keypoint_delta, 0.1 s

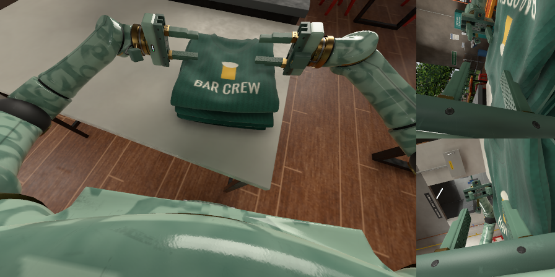R 146 248 376, -96 11 25, 11 99 -1, 48. L -40 247 391, 100 10 -1, -10 100 2, 47. Base. Head 8 66. Camera 372, 0 91 41, 100 0 0

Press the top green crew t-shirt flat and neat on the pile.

R500488498 L500486498501500499500499499 B500500500
